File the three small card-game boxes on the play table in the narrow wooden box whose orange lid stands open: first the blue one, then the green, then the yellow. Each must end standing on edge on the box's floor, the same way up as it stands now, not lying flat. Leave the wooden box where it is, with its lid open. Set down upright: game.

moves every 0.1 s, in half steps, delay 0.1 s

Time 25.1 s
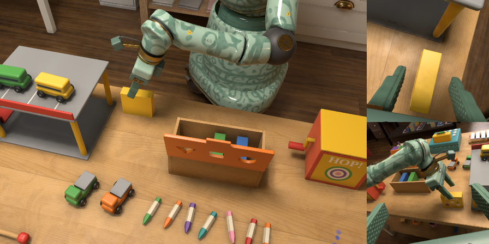C550 R472603480516539409401508486110e430567592 L469674424462592508521500598058e561634424

L500552500
L502536501
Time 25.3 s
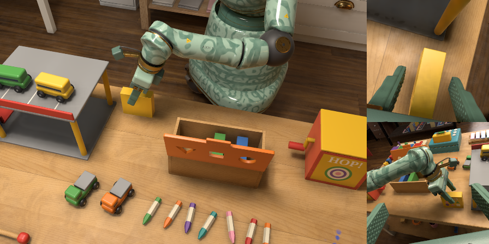C550 R472603480516539409401508486110e430567592 L468680424462592508521500598058e561637426

L500516500
hold
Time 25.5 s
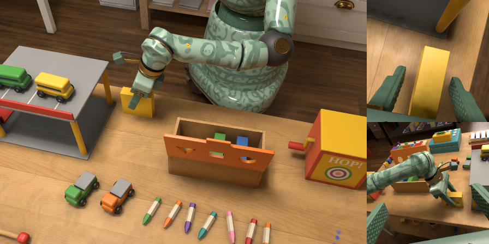C550 R472603480516539409401508486110e430567592 L468682424462592508521500598058e561637427

hold
L502498501500500500468
